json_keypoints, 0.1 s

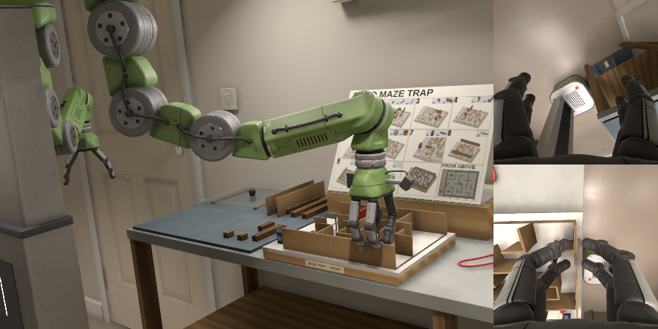R 325 -606 84, -3 0 -100, -100 -2 3, 17, tips 18 -16 146, 18 17 146, -18 17 147, -18 -17 146. L 341 466 138, 0 0 -100, 83 -55 0, 126, tips 18 74 147, 18 -74 147, -18 -74 147, -18 74 147. Base. Camera -624 -1189 462, 71 68 -18, 68 -73 -10
{"right": {"points": [327.9, -606.1, 203.8, 343.0, -606.1, 83.4, 306.2, -606.7, 84.4], "thumb": [18.4, -15.9, 146.2], "index": [18.4, 16.9, 146.4], "middle": [-18.4, 16.6, 146.6], "ring": [-18.4, -16.6, 146.3]}, "left": {"points": [341.3, 465.7, 257.6, 401.8, 425.6, 137.3, 280.1, 506.4, 137.8], "thumb": [18.4, 74.0, 146.6], "index": [18.4, -74.1, 146.5], "middle": [-18.4, -74.1, 146.5], "ring": [-18.4, 74.1, 146.5]}, "base": [0.0, 0.0, 0.000]}

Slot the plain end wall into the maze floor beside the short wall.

{"right": {"points": [343.9, -582.6, 227.9, 359.0, -583.4, 107.4, 321.9, -581.7, 108.4], "thumb": [18.4, -16.9, 146.2], "index": [18.4, 17.2, 146.4], "middle": [-18.4, 17.0, 146.6]}, "left": {"points": [341.1, 466.0, 257.5, 401.8, 425.7, 137.4, 280.1, 506.5, 137.7]}}
